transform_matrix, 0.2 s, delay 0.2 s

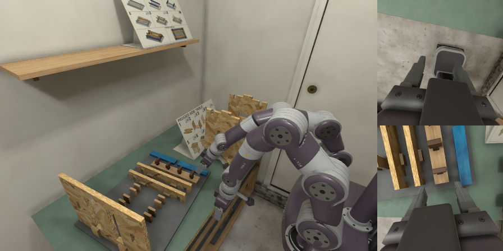R 574 28 948, 44 7 -90, 16 -99 0, 62. L 360 189 942, 10 0 -100, 1 -100 0, 62. Base. Camera 159 678 1678, 52 -68 -52, -79 -61 0
right matrix: 0.883 0.164 0.440 0.574 0.147 -0.987 0.072 0.028 0.446 0.001 -0.895 0.948; gripper: 0.062
left matrix: 0.995 0.009 0.099 0.360 0.009 -1.000 0.002 0.189 0.099 -0.001 -0.995 0.942; gripper: 0.062
base: 0.000 0.000 0.000

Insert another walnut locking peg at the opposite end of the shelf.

right matrix: 0.882 0.163 0.442 0.592 0.146 -0.987 0.073 0.029 0.448 0.001 -0.894 0.918
left matrix: 0.995 0.009 0.099 0.360 0.009 -1.000 0.003 0.189 0.099 -0.002 -0.995 0.942
